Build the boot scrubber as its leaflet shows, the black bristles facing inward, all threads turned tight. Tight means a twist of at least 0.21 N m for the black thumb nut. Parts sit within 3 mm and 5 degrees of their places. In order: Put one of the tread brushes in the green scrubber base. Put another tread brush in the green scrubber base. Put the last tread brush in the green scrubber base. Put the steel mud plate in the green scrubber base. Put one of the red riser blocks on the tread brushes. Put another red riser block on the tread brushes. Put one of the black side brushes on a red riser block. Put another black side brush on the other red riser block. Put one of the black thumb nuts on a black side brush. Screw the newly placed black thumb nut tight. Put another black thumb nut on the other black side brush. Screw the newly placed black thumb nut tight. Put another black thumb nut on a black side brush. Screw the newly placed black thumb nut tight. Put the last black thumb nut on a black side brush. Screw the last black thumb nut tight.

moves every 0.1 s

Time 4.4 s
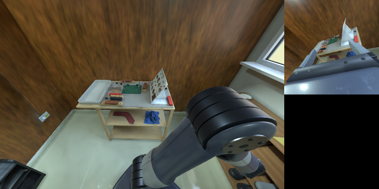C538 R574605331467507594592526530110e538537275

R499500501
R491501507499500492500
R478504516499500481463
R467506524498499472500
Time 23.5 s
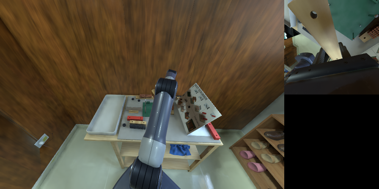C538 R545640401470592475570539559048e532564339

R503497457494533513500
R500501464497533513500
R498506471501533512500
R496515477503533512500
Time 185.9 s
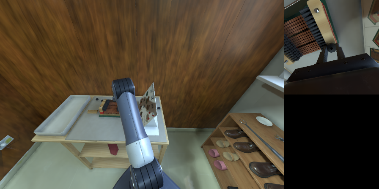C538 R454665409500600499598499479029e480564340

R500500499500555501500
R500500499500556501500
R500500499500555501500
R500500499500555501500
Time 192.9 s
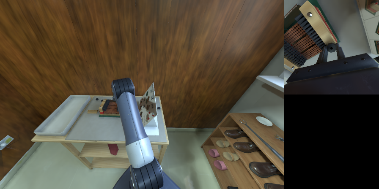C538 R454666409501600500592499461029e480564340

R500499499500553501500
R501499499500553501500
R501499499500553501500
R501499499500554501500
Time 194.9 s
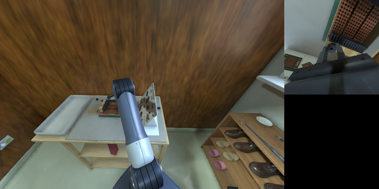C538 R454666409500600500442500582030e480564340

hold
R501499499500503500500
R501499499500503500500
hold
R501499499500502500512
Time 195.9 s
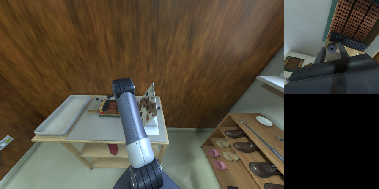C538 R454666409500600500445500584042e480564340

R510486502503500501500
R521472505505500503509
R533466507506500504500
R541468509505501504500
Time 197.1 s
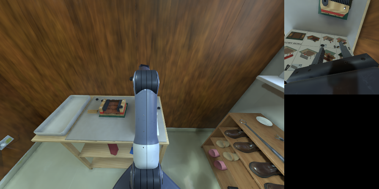C538 R498630418485598510460484590051e507549329

R546472505498509505500
R548475505498510506500
R550482505497512507500
R550491505497514507500
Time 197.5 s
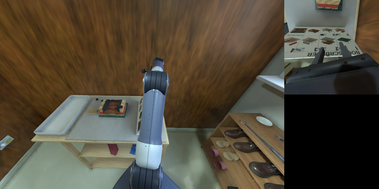C538 R521617420476597510478485596051e517552331

R551503504497516508500
R549515503497517508500
R542529502497517508500
R535539501498517508500
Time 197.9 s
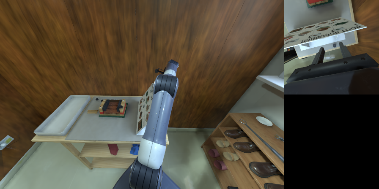C538 R541623422467594513504488599051e529559335

R529546500498517507500
R523547500499517506500
R517550500499516506500
R513551500498515506500
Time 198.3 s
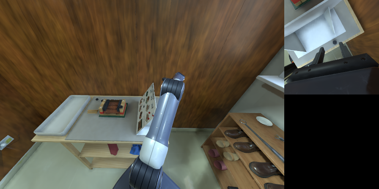C538 R552642422462591518527492596051e537565338

R510553500498514505500
R507552500499513505500
R503552501499513505500
R500550502499511504500
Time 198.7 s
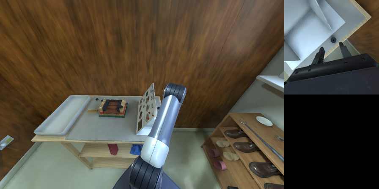C538 R555668422458587525550499587051e543575342

R495539504500506502500
R493525504500503501500
R495512503
hold
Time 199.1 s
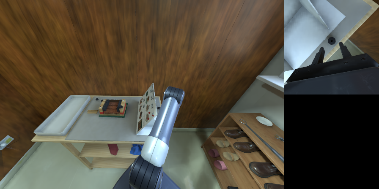C538 R554681424458587527555500584051e544581346

R499499499
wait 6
R499499499
hold
R499499500
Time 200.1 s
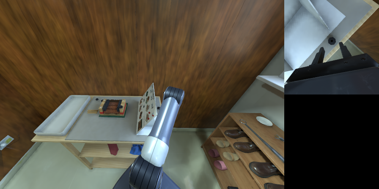C538 R553681424458587527555500584051e544581346

hold
hold
R496505502500496500500
R493510506500492500500
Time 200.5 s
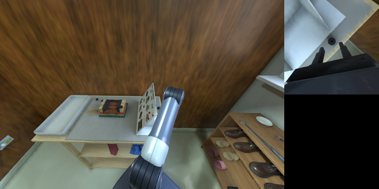C538 R553681424458587527554500584051e544582347

R492513507500492500500
R491514506500494500500
R491515505500496500500
R492513504
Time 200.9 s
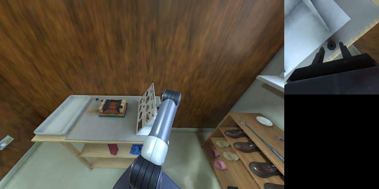C538 R550687427455587522545501589051e543590351

R495508501
hold
hold
R500499500500500500460
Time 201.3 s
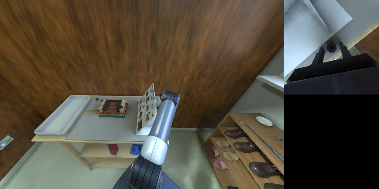C538 R548690428455587522544501590051e543591352

R500499500500500500460
R500499499500500500460
R499499499500500500460
hold
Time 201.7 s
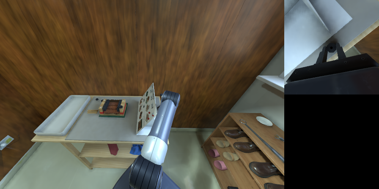C538 R548690428455587521544501590031e543592352

hold
R500499499
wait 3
R502481493501495498500
R505462486502488496500
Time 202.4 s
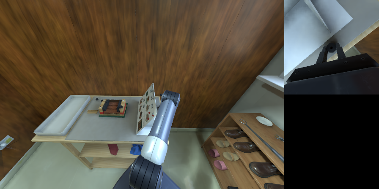C538 R549688427455587521542500591030e543589350

R509452478502479494500
R511453472502471493500
R511454469503466493500
R509454469503465494500
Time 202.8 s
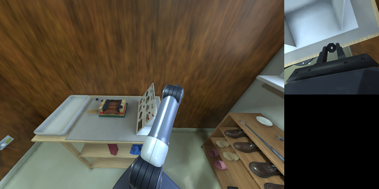C538 R552670418458590510510494599030e542576344

R507455471503464495500
R505455471503463496500
R501457474503464496500
R498457476504463497500
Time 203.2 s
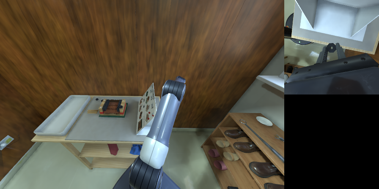C538 R555650406463593493457489590030e538565338

R494459479503463498500
R490460482503463498500
R484462486503464498500
R479464489503464498500
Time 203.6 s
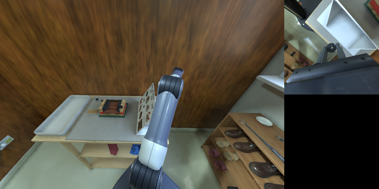C538 R551631397475595480413487547030e531557333

R474465492503463497500
R470469494503465497500
R465471497503465497500
R461474500503465497500
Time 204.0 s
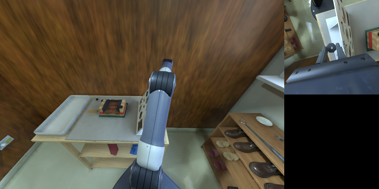C538 R538617395492597476401490494030e520550328

R456477502503464496500
R453480503502465496500
R450484503502465496500
R449488503503465496500
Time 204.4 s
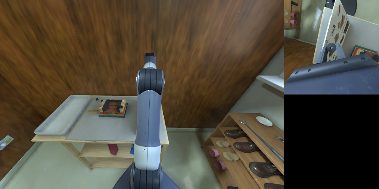C538 R518608397510597480418497443030e508545324

R449492501503466496500
R446496499502465497500
R446500497502465497500
R447505496503466497500
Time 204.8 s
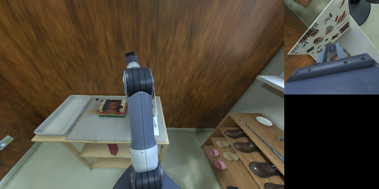C538 R495606398523597492458503409030e497543318

R448509494503466497500
R448512494502466497500
R449516494502466498500
R449519495503465498500
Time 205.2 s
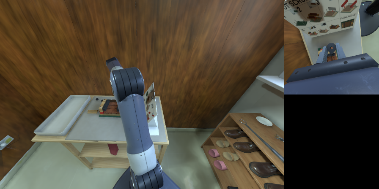C538 R475611396528596507503506400030e489541313

R450522496503465498500
R450525498502465498500
R451528501502465498500
R451529504503465498500
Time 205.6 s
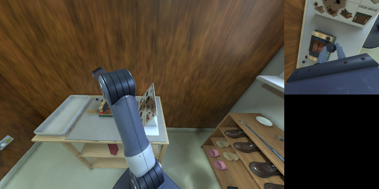C538 R450623395521594525559508420030e482542311

R453530508503465498500
R455530511503465498500
R456532514503465497500
R456533516504465497500
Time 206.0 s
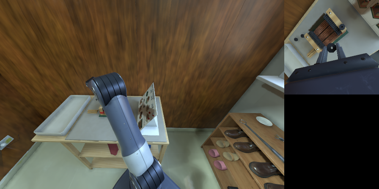C538 R430637400509592537592507461030e473548316

R456534518505465497500
R458533519506466498500
R461533521507468498500
R465532521508471498500
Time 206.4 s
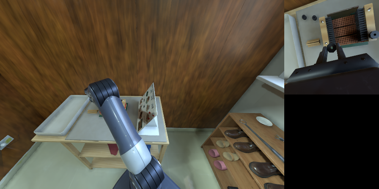C538 R411652408492589544599503512030e464558324

R474529515506478498500
R487522509503488500500
R496511505502495501500
R500504502
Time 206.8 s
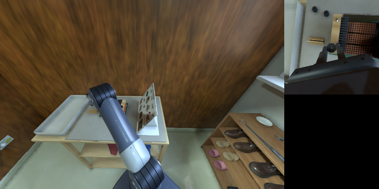C538 R403662412483587547594500534030e460565329

hold
hold
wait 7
R502499500
hold
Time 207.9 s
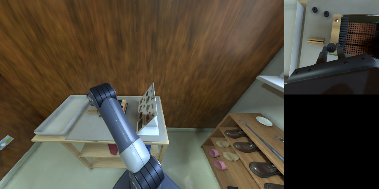C538 R404662412483587547594500534030e460565329

hold
hold
R502502499499500499500
R503505499
R503506500500500499500
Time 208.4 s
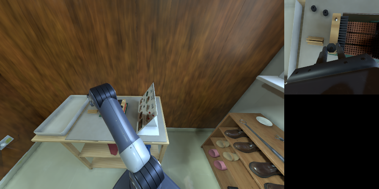C538 R404663412484587546594499534030e460566329

R502505500
hold
hold
R502501500
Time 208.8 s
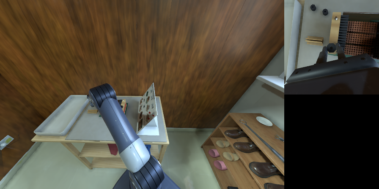C538 R404664412484587547594499534030e460567330

R502500500
hold
hold
R502500500500500500512
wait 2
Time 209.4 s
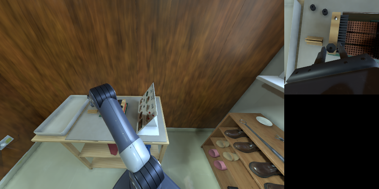C538 R404665412484587546594499534039e460567330

hold
R501499499495502499500
R501500499486504497500
R501500499480507496500
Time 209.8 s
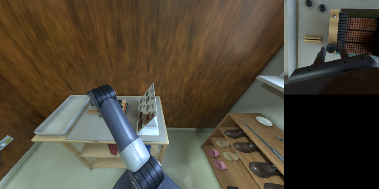C538 R404665412488593535595501530042e459569332

R500500498478509495500
R500499498478510495500
R501499498480510495500
R502498498483508495460
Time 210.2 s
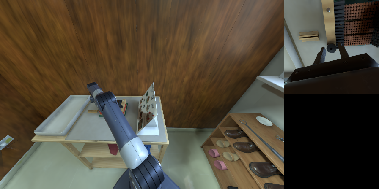C538 R404665412499600506599501515042e456585340

R501498498490505497460
R501499498497502499460
R501499499500500500467
hold
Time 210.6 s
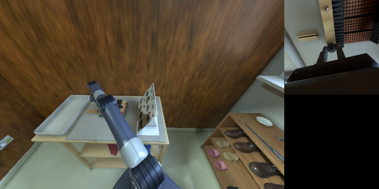C538 R404665411500600500599500512029e454594343

hold
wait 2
R501499499500522500500
R501499499500545500500
R501499499500554500500
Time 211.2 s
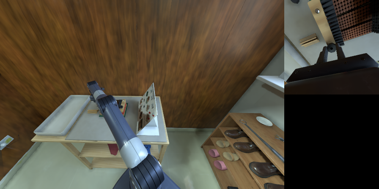C538 R404665412501600500598500480029e454594343

R501499499500554501500
R501499499500554501500
R501499499500554501500
R501499499500554501500
